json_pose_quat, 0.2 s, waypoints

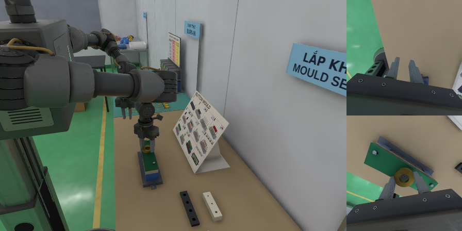R 383 89 125, 0 0 -100, 69 -73 0, 48. L 318 400 142, 0 0 -100, 93 -36 0, 26. Base. Camera 274 -735 728, 25 85 -46, 96 -28 0
{"right": {"position": [0.383, 0.089, 0.125], "rotation": [0.001, 0.929, 0.370, -0.001], "gripper": 0.048}, "left": {"position": [0.318, 0.400, 0.142], "rotation": [0.001, -0.825, -0.565, 0.001], "gripper": 0.026}, "base": [0.000, 0.000, 0.000]}

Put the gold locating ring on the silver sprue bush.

{"right": {"position": [0.383, 0.088, 0.121], "rotation": [0.001, 0.929, 0.369, -0.001], "gripper": 0.039}, "left": {"position": [0.318, 0.399, 0.142]}}
